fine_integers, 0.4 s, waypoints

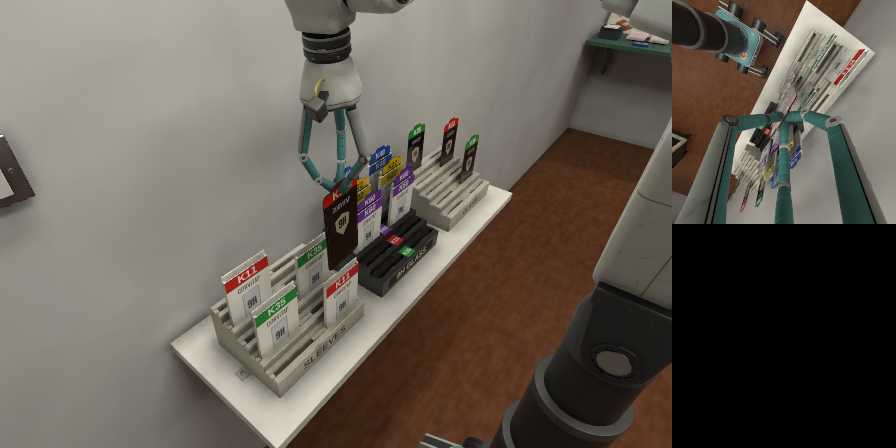R 415 25 358, 0 -11 -99, 100 0 0, 0, tips 0 -7 199, 5 3 199, -4 3 199. Base. Camera 65 448 698, 51 -61 -60, -76 -65 0
41545,2536,35803,21695,21611,-1256,0,0,-670,19929,462,287,19867,-431,288,19888,0,0,0

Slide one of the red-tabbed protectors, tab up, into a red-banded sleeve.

41405,3264,34743,21726,21641,-1147,873,0,774,19340,-738,-1013,19167,769,-912,19188,2,0,1
